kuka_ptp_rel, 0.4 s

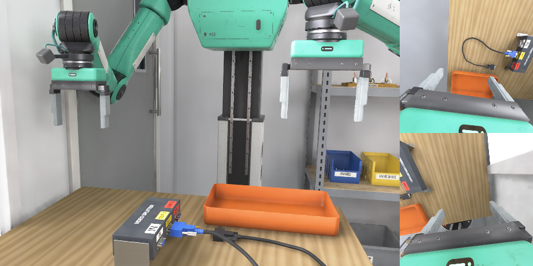R joints 26 22 -17 97 29 -114 20, 581 -288 233, 0 0 -100, 0 -100 0, 110. L joints 54 32 -55 84 58 -100 40, 655 226 281, 0 0 -100, 0 -100 0, 110. Torso joints 874. Camera 1280 162 343, -96 -23 -17, -24 97 1

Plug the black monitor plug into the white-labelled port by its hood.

R: PTP_REL {A1 0.03, A2 0.10, A3 -0.12, A4 -0.20, A5 0.10, A6 0.23, A7 0.01}
L: PTP_REL {A1 -0.05, A2 -0.05, A3 0.03, A4 -0.12, A5 -0.08, A6 0.06, A7 -0.09}
SET_torso({t1 -36.1})
